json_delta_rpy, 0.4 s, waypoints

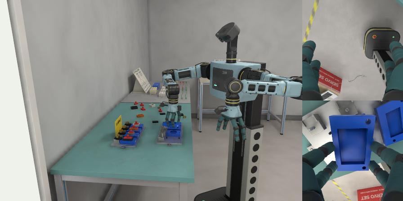R 429 -64 102, -1 -1 -100, -81 -58 1, 51, tips 19 -33 130, 19 34 131, -19 34 131, -19 -33 131. L 373 400 199, 0 0 -100, 0 -100 0, 112, tips 19 66 131, 19 -66 131, -19 -66 131, -19 66 131. Base. Camera 1077 1201 621, -36 -90 -25, -93 37 -3

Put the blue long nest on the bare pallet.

{"right": {"position": {"x": 17.8, "y": 61.8, "z": -37.1}, "rotation": {"roll": 0.8, "pitch": -0.3, "yaw": 23.8}, "grip": 0.33, "thumb": {"thumb_x": 0.0, "thumb_y": 26.1, "thumb_z": -7.3}, "index": {"index_x": 0.0, "index_y": -41.7, "index_z": -16.0}, "middle": {"middle_x": 0.0, "middle_y": -41.7, "middle_z": -16.0}, "ring": {"ring_x": 0.0, "ring_y": 40.3, "ring_z": -16.0}}, "left": {"position": {"x": -0.1, "y": 0.4, "z": -0.2}, "rotation": {"roll": -0.1, "pitch": 0.0, "yaw": 0.0}}, "base": {"forward": -0.1, "left": -0.2, "turn_left": 0.0}}
